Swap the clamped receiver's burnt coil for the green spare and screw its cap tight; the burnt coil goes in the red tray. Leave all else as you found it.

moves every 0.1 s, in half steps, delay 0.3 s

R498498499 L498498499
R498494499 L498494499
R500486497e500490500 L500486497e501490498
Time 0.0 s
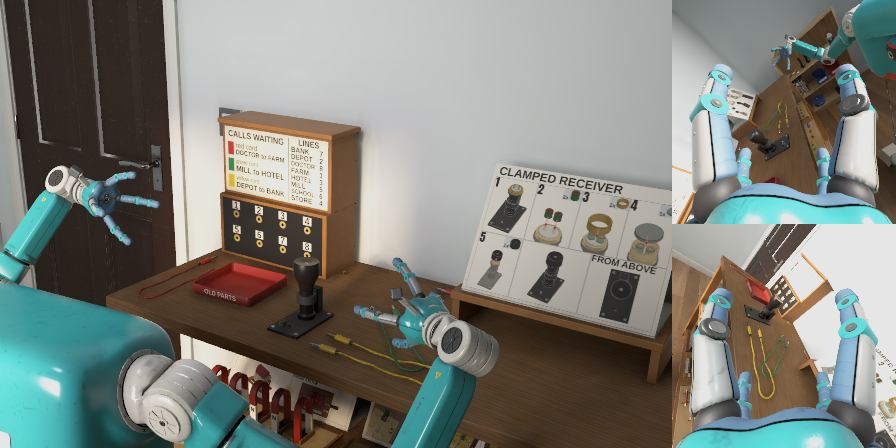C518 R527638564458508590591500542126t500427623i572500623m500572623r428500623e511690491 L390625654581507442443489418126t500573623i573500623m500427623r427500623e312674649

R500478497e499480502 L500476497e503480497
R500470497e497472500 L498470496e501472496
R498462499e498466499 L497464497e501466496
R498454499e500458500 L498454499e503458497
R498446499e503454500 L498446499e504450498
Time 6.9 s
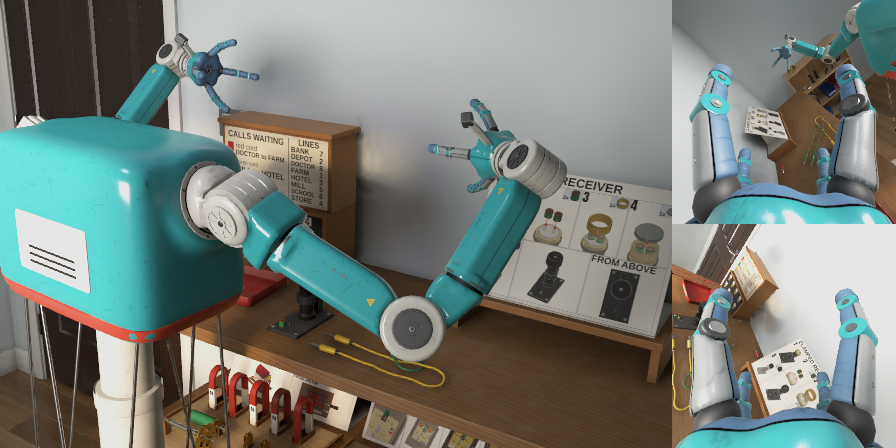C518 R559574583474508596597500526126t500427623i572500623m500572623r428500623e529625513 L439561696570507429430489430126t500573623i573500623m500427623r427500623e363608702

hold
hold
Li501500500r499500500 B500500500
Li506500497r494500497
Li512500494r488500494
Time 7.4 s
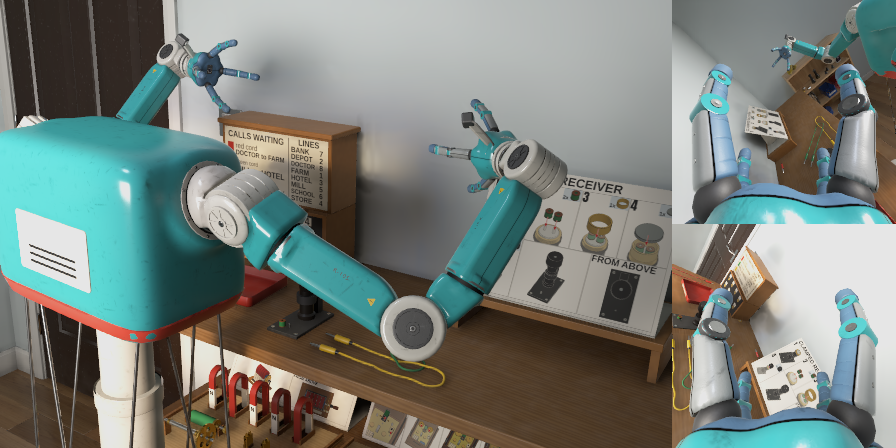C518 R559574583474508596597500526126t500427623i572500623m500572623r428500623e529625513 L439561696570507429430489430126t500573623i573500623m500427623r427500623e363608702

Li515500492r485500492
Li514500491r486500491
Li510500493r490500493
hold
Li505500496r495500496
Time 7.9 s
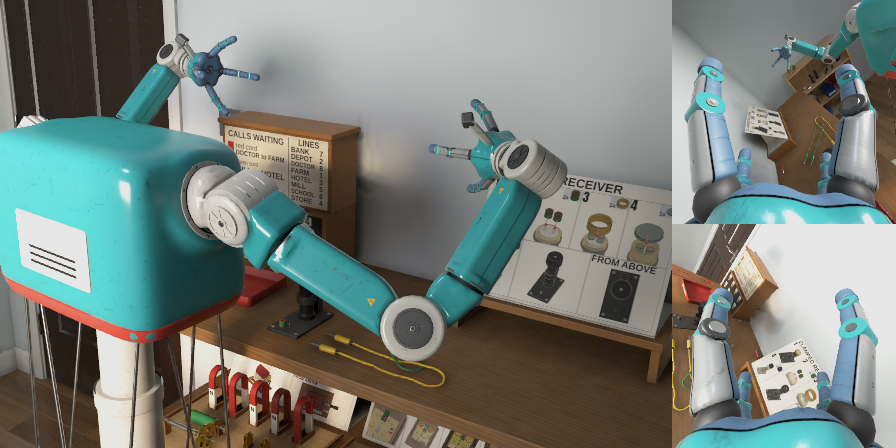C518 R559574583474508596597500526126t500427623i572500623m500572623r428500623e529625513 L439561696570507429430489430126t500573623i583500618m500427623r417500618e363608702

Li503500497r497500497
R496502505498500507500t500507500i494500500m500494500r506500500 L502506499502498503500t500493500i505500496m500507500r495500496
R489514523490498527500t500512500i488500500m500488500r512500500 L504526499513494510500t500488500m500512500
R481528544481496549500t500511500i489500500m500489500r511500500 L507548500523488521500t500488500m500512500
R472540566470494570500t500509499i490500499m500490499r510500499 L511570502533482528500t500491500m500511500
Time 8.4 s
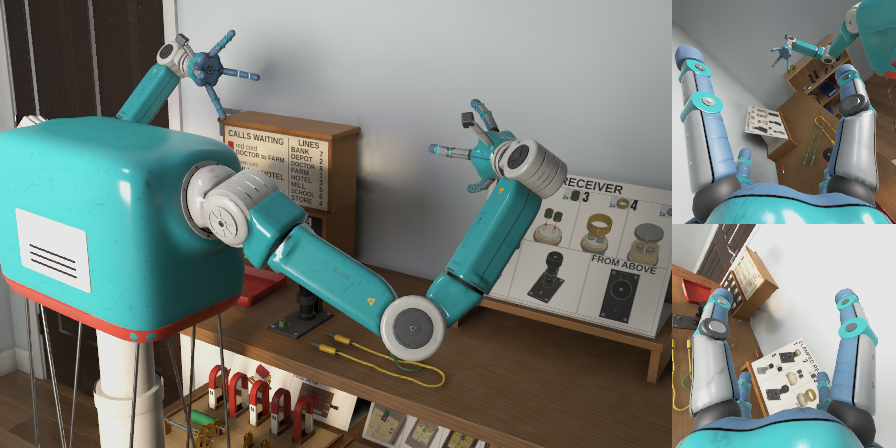C518 R559574583474508596597500526126t500427623i572500623m500572623r428500623e529625513 L439561696570507429430489430126t500573623i593500612m500427623r407500612e363608702

R462550580462492583500t500506500i490500500m500490500r510500500 L511586504541480532500t500494500m500511500
R458552584457494587500t500505500i489500500m500489500r511500500 L506592508545478534500t500495500m500511500
R456552585452496586500t500505500i489500500m500489500r511500500 L501596512547480533500t500495500m500511500
R452550583449498583500t500506500i496500500m500496500r504500500 L495596514550482530500t500494500m500511500
R449548583446500578500t500507500i496500500m500496500r504500500 L492596516553484531500t500493500m500511500
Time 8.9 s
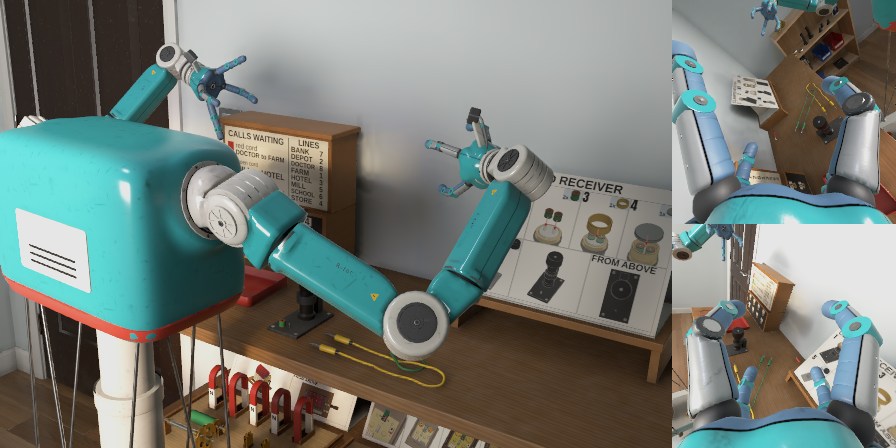C518 R552583597465514593582553523101t500442623i557500623m500557623r443500623e529624514 L442577697574538444441495419100t500558624i596500609m500444624r404500609e357607703

R445546581442500573500t500501500 L487596520554486529500t500492500m500512500
R443546577437502569500t500506500i483500498m500483498r517500498 L481598522557488527500t500492500m500512500
R437550579430506567500t500502500i498500500m500498500r502500500e525474561 L475600523562492526500t500492500m500512500
R432550580423510564500t500504500 L469600523563498525500t500491500m500512500
R430550577420512560500 L464600522565504524500t500488500m500506500
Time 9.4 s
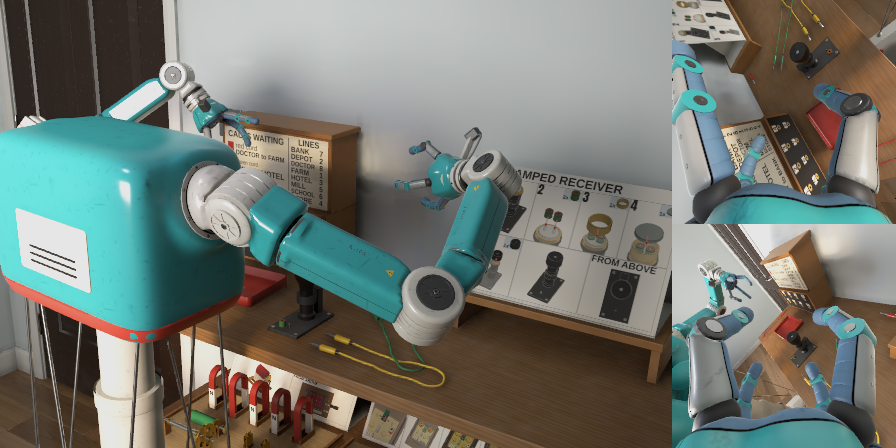C518 R538598620448526582520596483084t500450623i548500623m500548623r452500623e535618520 L441606702563576484454520414075t500548624i596500609m500460624r404500609e348604703

R429548572419516552500 L460594520565512521500t500487499m500505499e469528485
R428548568418522544500 L458584511559518519500t500490499m500502499
R429548562415526536500 L464568505548518514500t500494498i499500501m500512496r501500501
R430548557414530529500 L473546500534516509500t500499500i500500499m500501500r500500499
R431548554414536522500 L482526499521512505500t500496499i499500500m500505498r501500500
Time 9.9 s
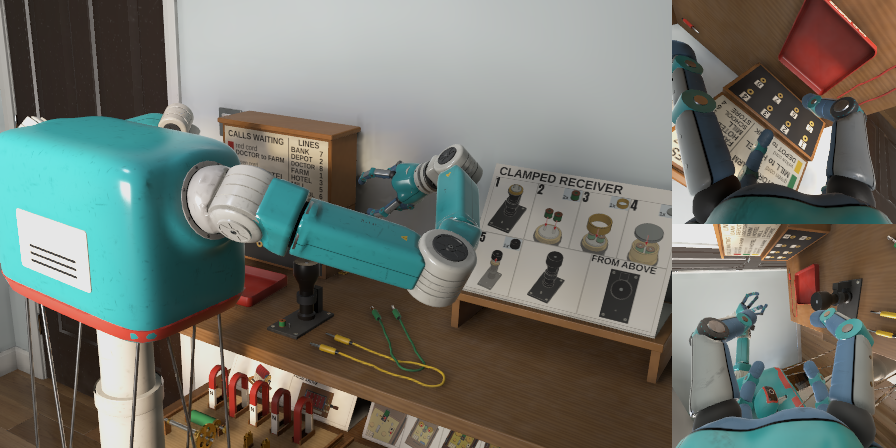C518 R520613642435545562466556424078t500454623i545500623m500545623r455500623e541610540 L432634710544583534445555438046t500533624i596500609m500473624r404500609e339608701

R431550551415544513500e483470595 L489512498510506503500t500486495i497500502m500515493r503500502
R432550546416550505500e474472596 Lt500498500i501500499m500497501r499500499
R439548538420554497500 Lt500496499i501500500m500505499r499500500
R446546535427558489500 L499498498t500506503m500489504
R449546533434566482500 L499498498i501500500r499500500
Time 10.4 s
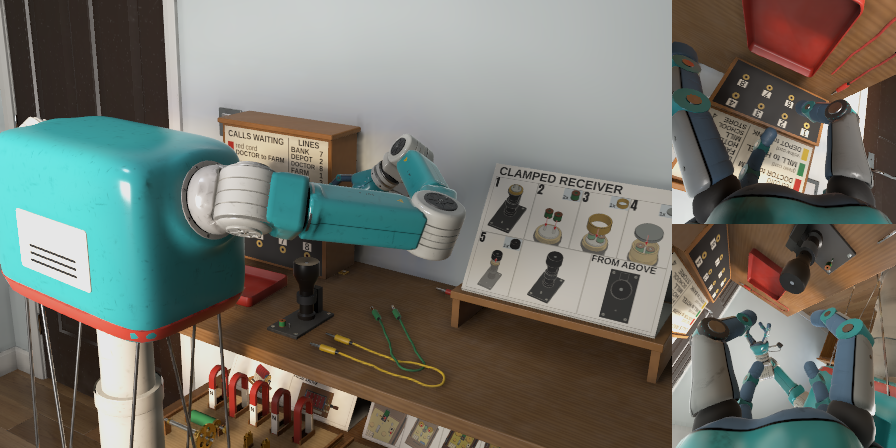C518 R501628657438570536435479427078t500454623i545500623m500545623r455500623e539601566 L425646711543574551433564463028t500523621i595500609m500482620r405500609e332612697

R454546529440572472500
R463542525449574468500
R470536520461574464500 Li501500499m500499501r499500499
R478530517473570463500
R485524514483558468500
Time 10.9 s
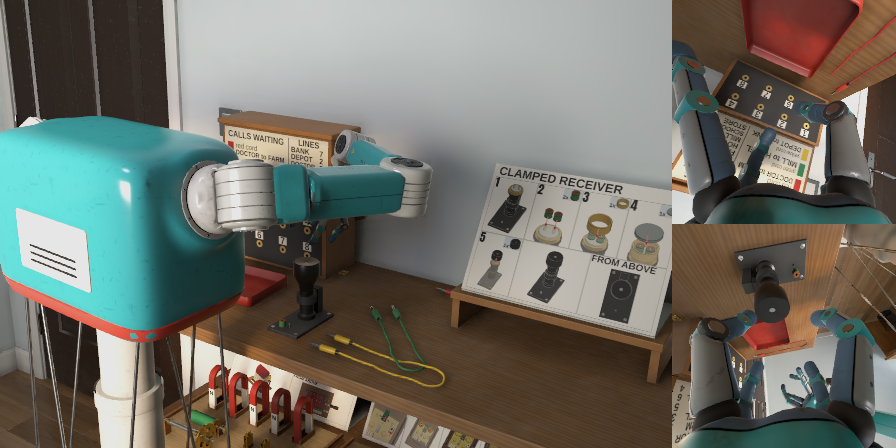C518 R488641666460590513409460491078t500454623i545500623m500545623r455500623e528592591 L425646711543575551433564463033t500524623i596500609m500477622r404500609e332612697

R492516509491542477500
R496508505496526485500
R498502501500512493500
R499498498500504497500
hold
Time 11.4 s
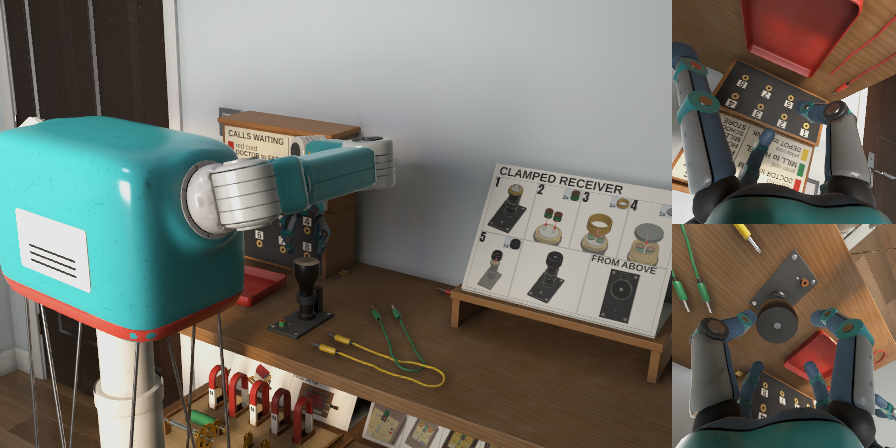C518 R483651671497600500418497557078t500454623i545500623m500545623r455500623e514586605 L425646711543575551433564463036t500525623i595500610m500475623r405500610e332612697

hold
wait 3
R498496497 L498496497
R498494497 L498494497
hold
hold
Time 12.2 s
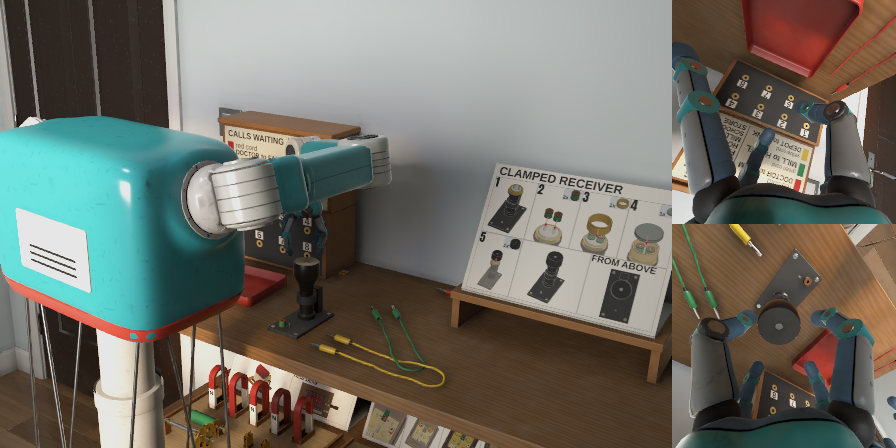C518 R483651671500600500421500562078t500454623i545500623m500545623r455500623e513586606 L425646711543575551433564463036t500525623i595500610m500475623r405500610e332612697

hold
R503512498t500502500i497500500m500497500r503500500
R506530495498498501500t500507499i490500499m500490499r510500499
R508542494498496501500t500504499i494500499m500494499r506500499
R506544495t500514498i481500496m500482496r518500496
R503536498t500499500i504500500m500504500r496500500
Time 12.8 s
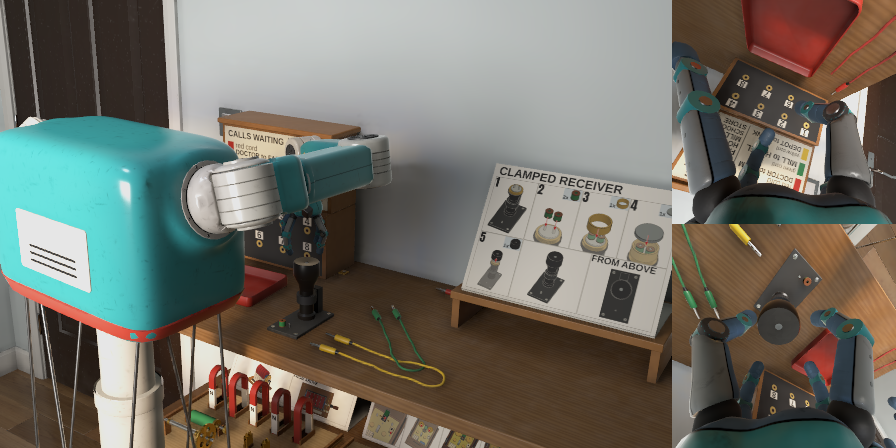C518 R483651671500600500421500562078t500454623i545500623m500545623r455500623e513586606 L425646711543575551433564463036t500525623i595500610m500475623r405500610e332612697

R502526499
R500518497t500503500i495500500m500496500r504500500
Rt500510499i486500498m500487498r513500498
Rt500511499i484500498m500484498r515500498
Rt500500501i499500501m500500501r500500501
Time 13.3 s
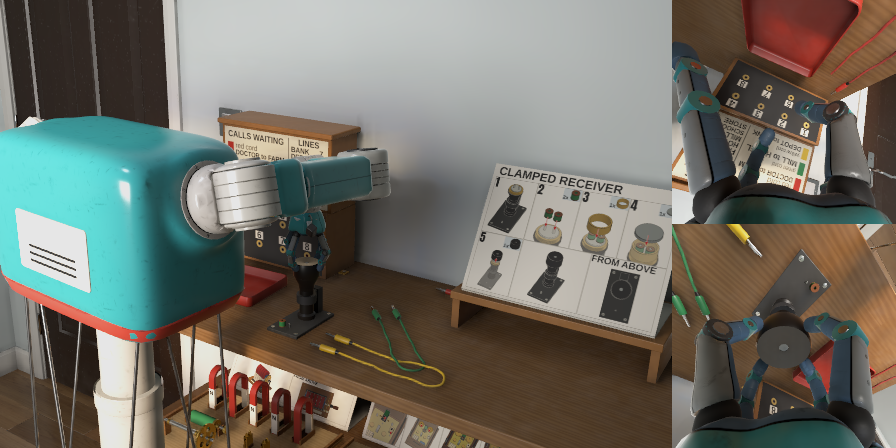C518 R485663670500600499420500560064t500460623i539500622m500538622r461500622e513593606 L425646710543574551433564463036t500525623i595500610m500475623r405500610e332612697

Rt500511498i483500496m500484496r516500496
Rt500521492i469500487m500470487r530500487
Rt500525489i464500482m500464482r535500482
Rt500521492i468500486m500469486r531500487
Rt500518494i472500489m500472489r527500490
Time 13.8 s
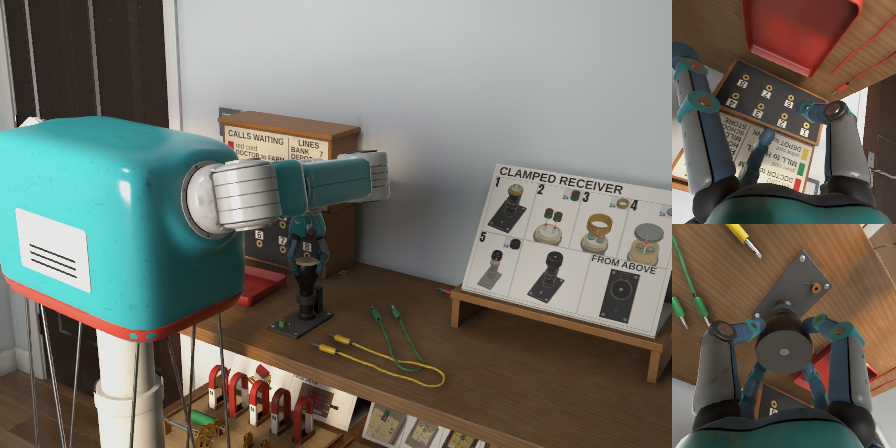C518 R485663670500600500420500560055t500466623i535500623m500534623r466500623e513593606 L425646711543575551433564463036t500525623i595500610m500475623r405500610e332612697

Rt500517494i474500490m500474490r525500491
Rt500516495i475500491m500476491r524500491
R499496498500490500500t500515495i477500492m500477492r523500492
R499496498502450499500r522500492
R499496498502406499500t500514495m500478492
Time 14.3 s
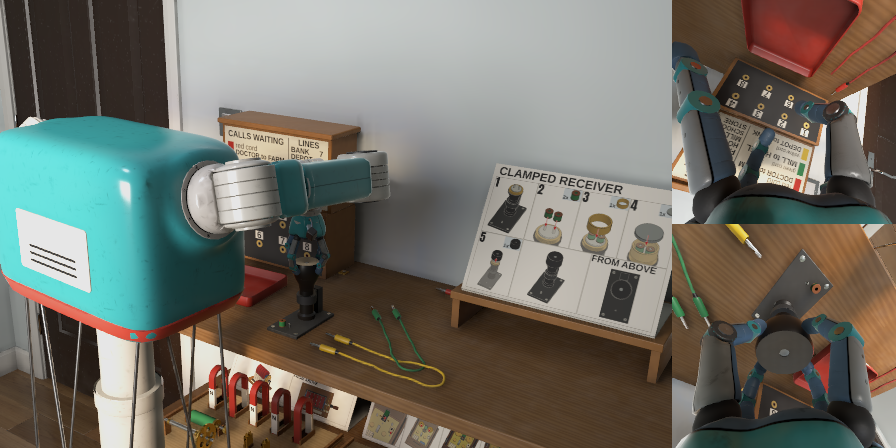C518 R485664670500600500420500561054t500466623i534500623m500533622r467500622e513593606 L425646711543575551433564463036t500525623i595500610m500475623r405500610e332612697

R499496498502386499500i478500492
R499496498503382500500i477500492
R499496498503382500500t500515495m500477492r523500492
R499496498503382500500t500516495i475500491m500476491r524500491
R499496498502382499500
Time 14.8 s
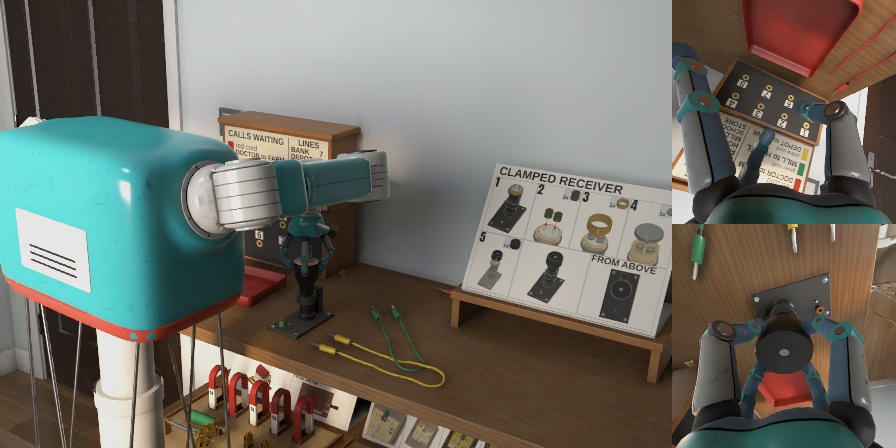C518 R485664670500600500400500494054t500466622i534500623m500533623r467500622e512593606 L425646711543575551433564463036t500525623i595500610m500475623r405500610e332612697

R499496498502382499500
R499496498503382500500
R499496498503382500500
R499496498503380500500
R499496498501380502500
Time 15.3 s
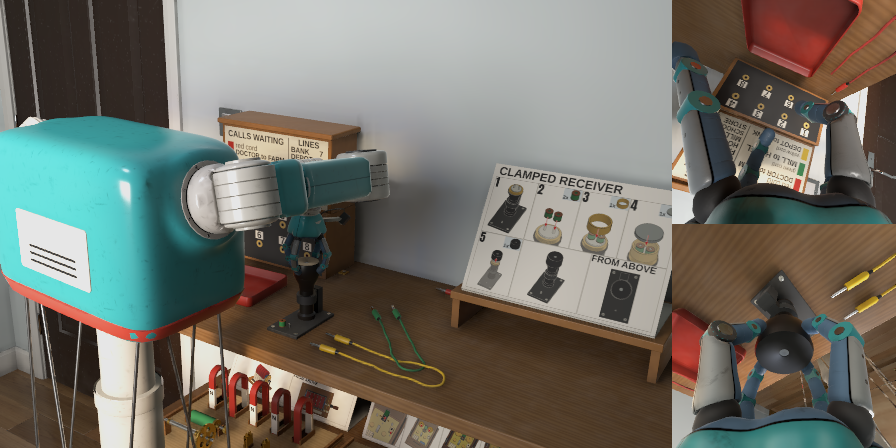C518 R485663670500600499462499408054t500466622i534500623m500533622r467500622e512593606 L425646711543575551433564463036t500525623i595500610m500475623r405500610e332612697

R499496498501382502500
R499496498503382500500
R499496498503382500500
R499496498501382502500
R499496498501382502500
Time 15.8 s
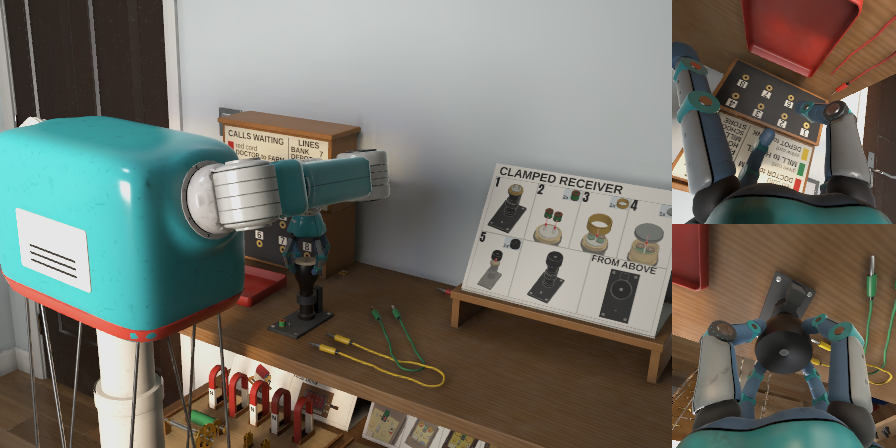C518 R485663670500600499567499426054t500466623i534500623m500533622r467500622e512593606 L425646711543575551433564463036t500525623i595500610m500475623r405500610e332612697

R499496498501382502500
R499496498501382502500i476501491r523501491
R499496498501382502500
R499496498501382502500
R499496498501390502500t500512496i481501494m500482494r518501494
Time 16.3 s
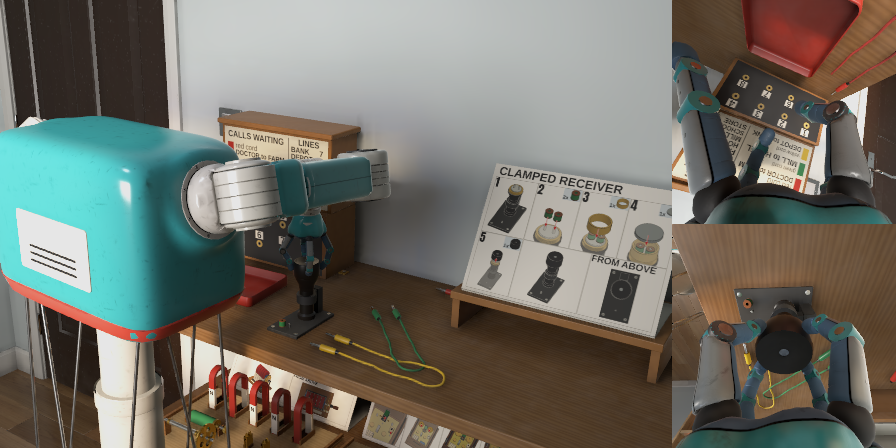C518 R485663670500600500596500528054t500466623i534500623m500533622r467500622e513592606 L425646711543575551433564463036t500525623i595500610m500475623r405500610e332612697

R499496498500432500500t500504499i493500499m500494499r506500499
R499496498500476500500t500499500i501500500m500501500r499500500
Rt500498500i502500500m500502500r498500500
R499498498t500497500i503500500m500503500r497500500
Rt500496500i504500500m500504500r496500500
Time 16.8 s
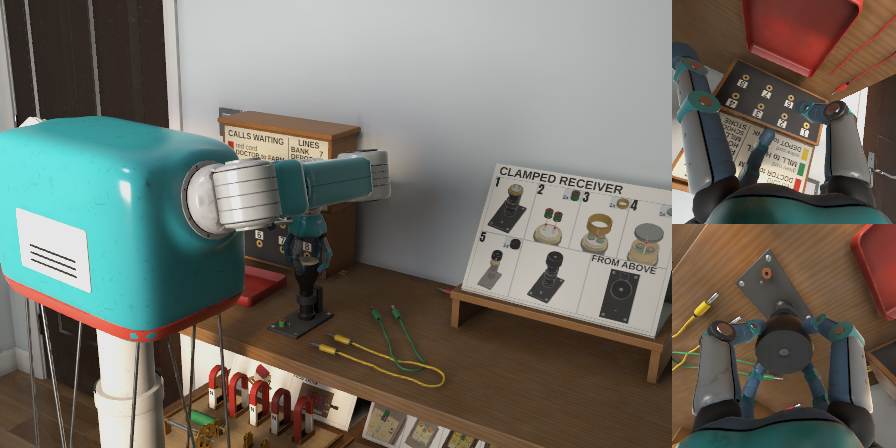C518 R485663670500600500543500590055t500466623i534500623m500534623r466500622e513592606 L425646711543575551433564463036t500525623i595500610m500475623r405500610e332612697

Rm500503500
Rm500503500r497500500
R499498498500508500500i502500500r498500500
R499496498500550500500t500499500
R499496498499594498500m500501500
